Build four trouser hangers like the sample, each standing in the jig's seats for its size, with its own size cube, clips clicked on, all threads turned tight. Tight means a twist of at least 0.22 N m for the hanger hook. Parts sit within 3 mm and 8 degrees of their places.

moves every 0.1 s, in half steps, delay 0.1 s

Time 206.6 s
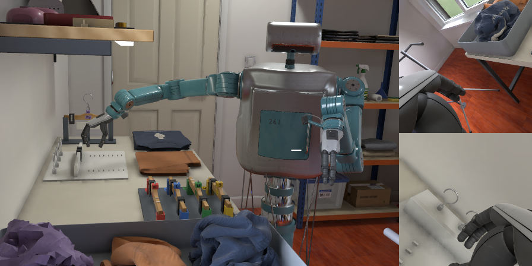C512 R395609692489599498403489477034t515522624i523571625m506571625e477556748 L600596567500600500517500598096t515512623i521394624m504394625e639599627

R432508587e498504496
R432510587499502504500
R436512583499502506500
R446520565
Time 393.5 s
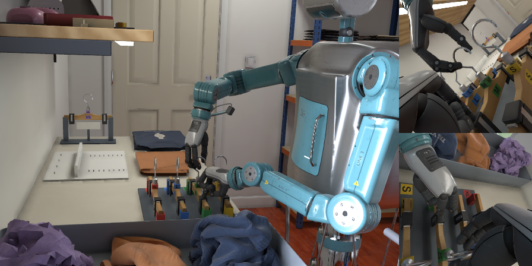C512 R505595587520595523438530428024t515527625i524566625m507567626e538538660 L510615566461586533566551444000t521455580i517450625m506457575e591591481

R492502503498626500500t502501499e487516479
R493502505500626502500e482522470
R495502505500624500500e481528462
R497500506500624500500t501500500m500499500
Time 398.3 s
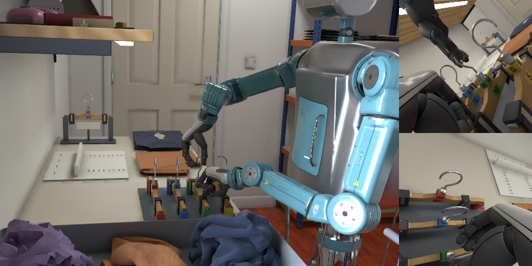C512 R503595586523596481425529559024t514527624i524566625m506566625e533545651 L510615566461586533566551445000t521455580i517450625m506457575e591591481

R499482496502406498500
R501466496500378498500
R503456494500376498500t499500500
R505460495500376500500
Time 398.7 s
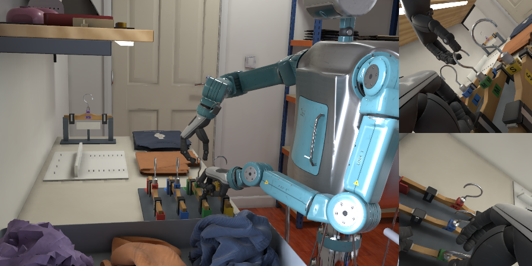C512 R504591586529596496405530514023t516528624i524566625m506566625e534539656 L510615566461586533566551445000t521455580i517450625m506457575e591591481

R504472498500376500500
R504488499500374498500
R504496499500376498500
R506500501498376500500
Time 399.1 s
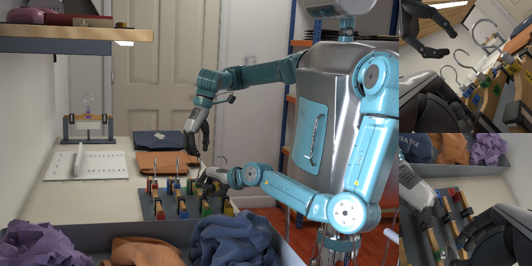C512 R505585586522595521430530435023t515528624i524566625m506566625e537534661 L510615566461586533566551444000t521455580i517450625m506457575e591591481

R504502503498376500500
R503502506500374500500
R503502506502374500500e474496473
R503500506500376500500
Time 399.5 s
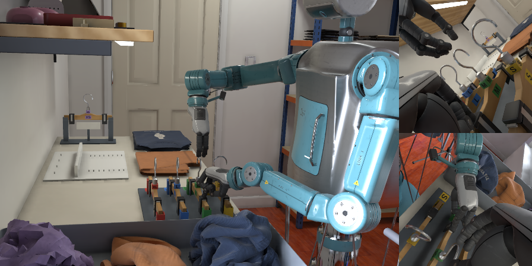C512 R505585587495595529517530406023t515528624i524566625m506566625e535534659 L510615566461586533566551444000t521455580i517450625m506457575e591591481

R501502508500376500500
R499506508500374500500e471496463
R497520508502374500500e471494461
R495540507502376500500e475504461
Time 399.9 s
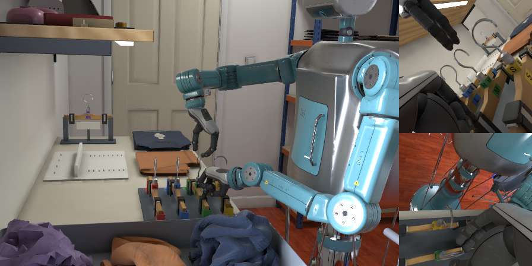C512 R505586588474595514584530455023t515528624i524566625m506566625e529533652 L510615566461586533566551445000t521455580i517450625m506457575e591591481

R497548504500430500500
R500542498500524500500
R499528496500596500500
R499512494500622500500
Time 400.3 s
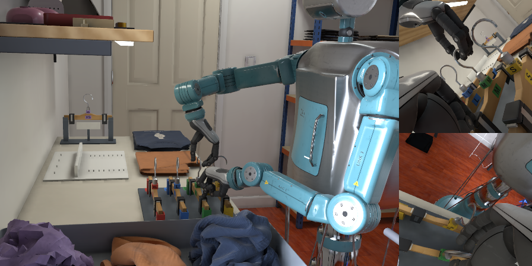C512 R505595588471595509592530474023t515528624i524566625m506566625e527535648 L510615566461586533566551445000t521455580i517450625m506457575e591591481

R499502494500624500500
R497500492500624500500
R495502493498624500500m500501500
R493500495498624502500t501500500
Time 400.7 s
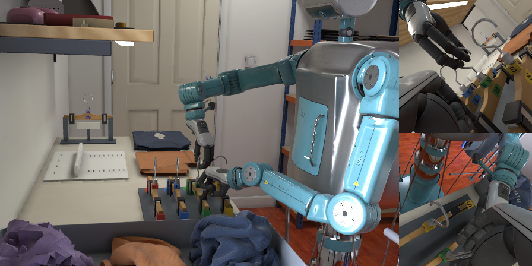C512 R505595588489595528537530412023t514527624i524566625m506566625e532537655 L510615566461586533566551445000t521455580i517450625m506457575e591591481

R494500497500624500500
R492500497500624500500
R492502497498626500500m500499500
R492502499498626500500
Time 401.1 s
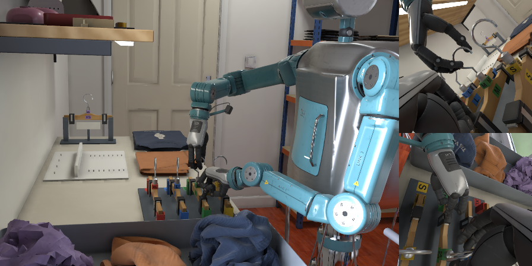C512 R505595587514595527455530416024t515527624i524566625m506567625e537538660 L510615566461586533566551445000t521455580i517450625m506457575e591591481

R492502501500624500500
R492500503500624500500e490516481
R493502505500626500500t502501500e483514474
R493502505500626500500e478516467
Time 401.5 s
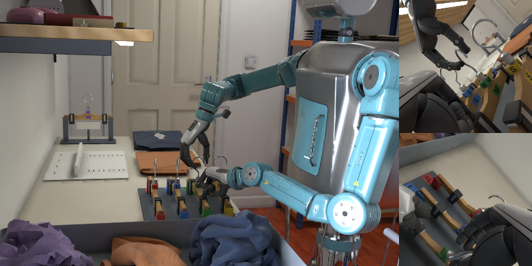C512 R504595586529595506406530482024t514527624i524566625m506567625e537541659 L510615566461586533566551444000t521455580i517450625m506457575e591591481

R495500505500624500500e477522461
R497500506500624500500e476522457
R499500504500572500500e481498476
R500496498500478500500
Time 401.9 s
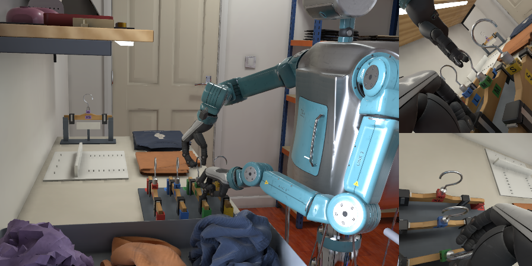C512 R503595587523596481425530559024t515527624i524566625m506567625e533545651 L510615566461586533566551445000t521455580i517450625m506457575e591592481

R499482494500406500500
R501464494500378500500
R503456494500376500500t499500500
R503460496500376500500
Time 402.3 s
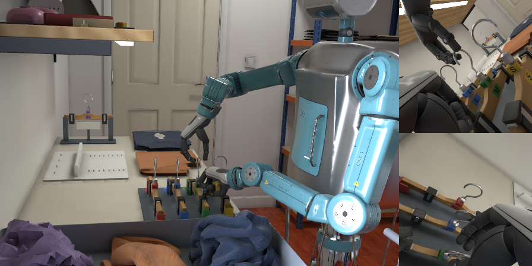C512 R504590586529596499404529503023t516528625i524566625m506566625e534540656 L510615566461586533566551445000t521455580i517450625m506457575e591592481

R504472498500376498500
R504488499500376498500
R504498499500376500500
R506502501500374500500
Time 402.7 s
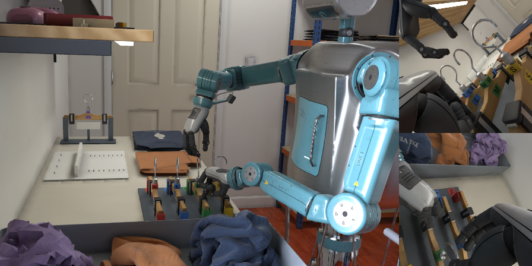C512 R505585586520595523437530428023t515528624i524566625m506566625e537534661 L510615566461586533566551445000t521455580i517450625m506457575e591592481

R504500503500374500500
R503500506500376500500
R503500506500376500500e477494475
R503502506500374500500
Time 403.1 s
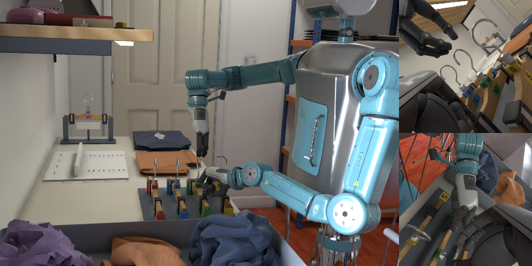C512 R505585587498595530506530405023t515528624i524566625m506566625e534534659 L510615566461586533566551444000t521455580i517450625m506457575e591592481

R501504506500374500500
R499506508500376498500e471496463
R497518508500376500500e473494463
R495540507500376500500e477504463
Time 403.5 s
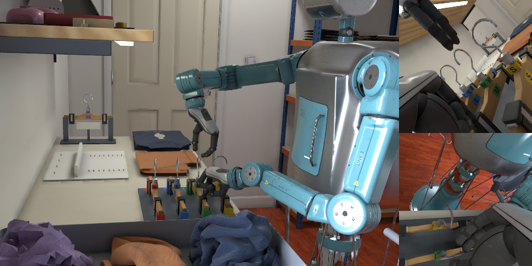C512 R505586588474596514584530454023t515528624i524566625m506566625e529533652 L510615566461586533566551445000t521455580i517450625m506457575e591591481

R497544504502402500500
R496524502502450500500
R498506502500486500500
Li500497500
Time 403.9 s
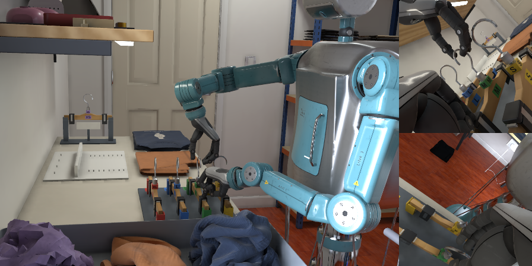C512 R504592588470596499595530505023t515528624i524566625m506566625e526534646 L510615566461586533566551445000t521455580i517450625m506457575e591591481

R498502500 Li500497500
R498504498500508500500 Li500497500
R500514498500550500500
R501522496500594502500 Li499498500
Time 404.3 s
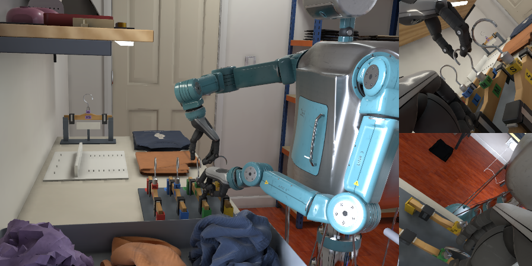C512 R504593588470596500596530500023t515528624i524566625m506566625e526534646 L510615566461586533566551445000t521455580i517449625m506457575e591591481

R501516494500618502500 Li499498500
R499506494498624500500e527502539
R497502494498624500500
R495500495500624500500
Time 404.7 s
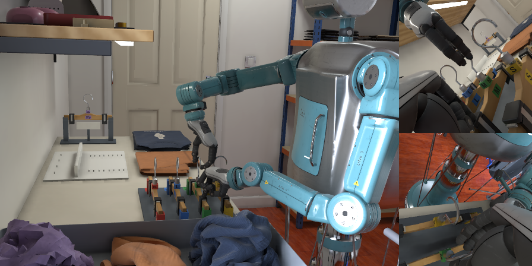C512 R505595588480595522564530429024t515527625i524566625m506566625e530537652 L510615566461586533566551445000t521455580i517449625m506457575e591591481

R495500493500624500500
R493500495498624500500
R494500497498624500500
R494502497498626500500
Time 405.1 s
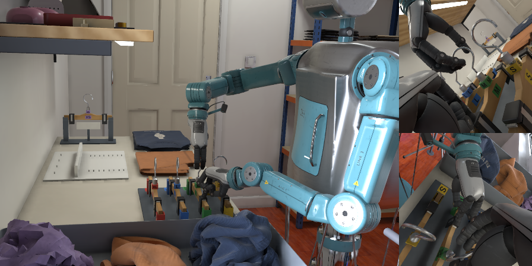C512 R505595587501595531496531405024t515527625i524566625m507567625e536537659 L510615566461586533566551444000t521455580i517450625m506457575e591591481

R492502499500626500500e507504505
R492500499500624500500t501500500e499508496
R490500501500624500500t502500500e492514487
R492502503498626500500
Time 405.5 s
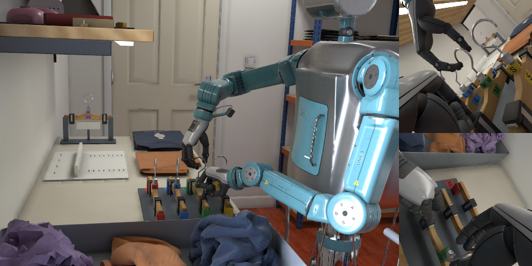C512 R505595586524595519423530443024t514527625i524566625m507567625e537538660 L510615566461586533566551444000t521455580i517450625m506457575e591591481

R493502505498626500500
R495500505500624500500
R497500504502624500500t502501499e479530458
R497500504502610500500e473508459
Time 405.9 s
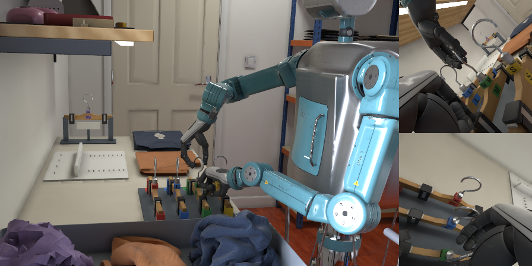C512 R504595586528595489411530534024t514527625i524566625m507567625e535544655 L510615566461586533566551444000t521455580i517450625m506457575e591591481

R498498502502526500500
R499490496500436500500t502501500e503468524
R501474494500388498500
R503460494500376498500t500500501
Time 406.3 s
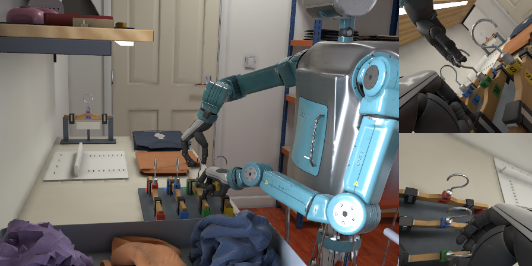C512 R504594586527596489411529534023t516527624i524566625m506566625e533542653 L510615566461586533566551445000t521455580i517450625m506457575e591591481

R503458496500376498500
R504464498500376500500t499500500
R504480499500376500500
R506494499500376500500
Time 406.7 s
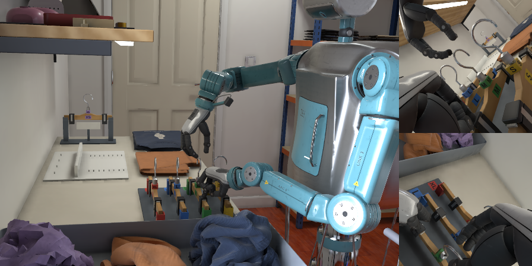C512 R505586586525595515417530452023t516527624i524566625m506566625e536535659 L510615566461586533566551444000t521455580i517450625m506457575e591592481

R506500501500376498500
R504500503500374498500
R502500504500374500500
R502502504500376500500
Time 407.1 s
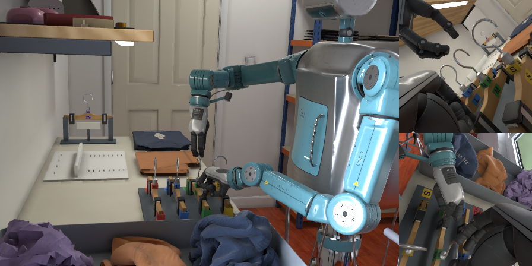C512 R505585587505595530485530406023t516528624i524566625m506566625e536533660 L510615566461586533566551444000t521455580i517450625m506457575e591592481

R503502506500376500500
R503502508500374500500e474496467
R499504508500374500500e471494463
R497510508500376500500e471490463
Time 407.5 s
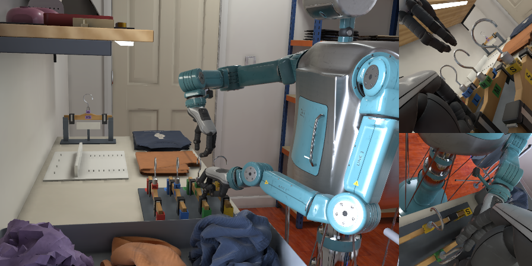C512 R505585588479595522564530430023t516528624i524566625m506566625e531534655 L510615566461586533566551444000t521455580i517450625m506457575e591591481

R497530506500376500500e475500463
R495546507500392500500t500502500i500498500m500498500e482510466
R498546502500470500500t500506499i500497499m500497499
R499534496500556500500t500501500i500499500m500498500
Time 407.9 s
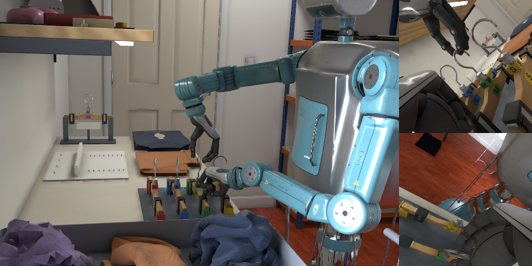C512 R505592588470595501595530495022t516528624i524565625m506565625e526534648 L510615566461586533566551445000t521455580i517450625m506457575e591591481

R499520496500604500500t500506499i500496499m500497499
R499508494500614500500t501514496i499493498m500493497
R499502494500614500500t500498500i500501500m500501500e525498535
R499500492500614500500t500495501m500503501
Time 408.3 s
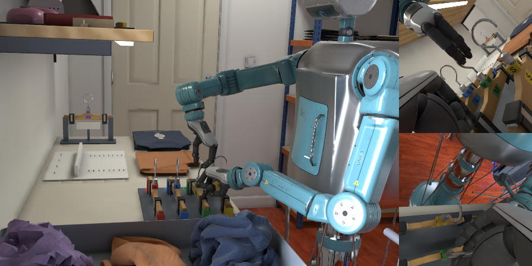C512 R505595588476595519576530442012t515534623i523561624m506562624e530537652 L510615566461586533566551444000t521455580i517450625m506457575e591591481

R497500492500614500500t500491502m500505502
R495500495498614500500t501494502m500504502 Li500497500
R494500497498614500500m500504502 Li500497500
R494500497500614500500 Li500497500
